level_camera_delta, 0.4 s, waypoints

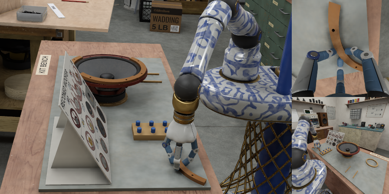R 153 770 1163, 0 100 0, 74 0 -67, 24, tips 0 -19 145, 18 11 145, -17 9 145. Base. Camera 796, 3 43 90, 100 -7 0

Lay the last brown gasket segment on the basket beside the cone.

R489462524500501500485t500505498i493496497m506497498 B500500500
